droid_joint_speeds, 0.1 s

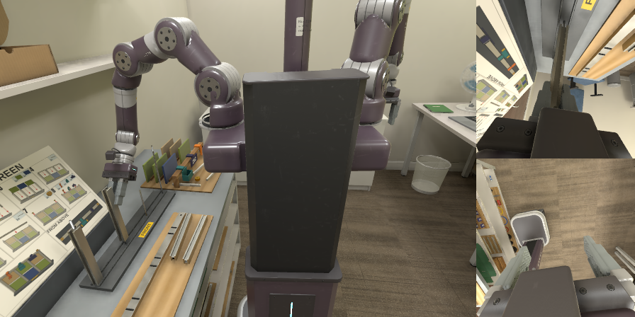R joints 35 19 15 127 0 19 -36, 297 -354 333, 0 0 -100, 0 -100 0, 94. L joints 75 41 55 70 113 -48 160, 1 553 192, -69 7 -72, -11 -99 1, 19. Torso joints 915. Base. Camera -644 83 683, 88 8 -47, 6 -100 -5

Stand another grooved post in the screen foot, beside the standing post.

[0.00, 0.00, 0.00, 0.00, 0.00, 0.00, 0.01, 0.00, 0.00, 0.22, -0.01, -0.17, -0.03, 0.01, 0.05, 1.00, 0.000, 0.000, 0.000, 0.00]
